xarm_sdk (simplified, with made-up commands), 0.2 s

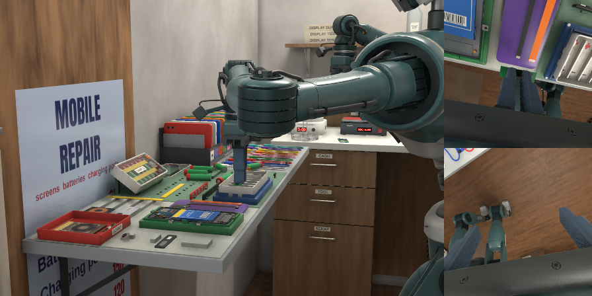R 346 -347 1101, 1 0 -100, 0 -100 0, 110. L 351 273 979, 0 0 -100, 27 -96 0, 8. Base. Camera -188 1239 1230, 51 -84 -17, -86 -52 -1
right.set_servo_cartesian([346.1, -347.4, 1101.2, -179.8, -0.7, 0.0])
right.set_gripper_position(850)
left.set_servo_cartesian([351.2, 273.4, 979.0, 179.8, -0.2, 15.7])
left.set_gripper_position(62)
base.move(0.0, 0.0, 0.0)

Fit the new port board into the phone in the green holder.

right.set_servo_cartesian([346.2, -347.7, 1101.0, -179.8, -0.7, 0.0])
left.set_servo_cartesian([336.6, 334.5, 974.0, 180.3, 0.0, 15.2])
left.set_gripper_position(55)
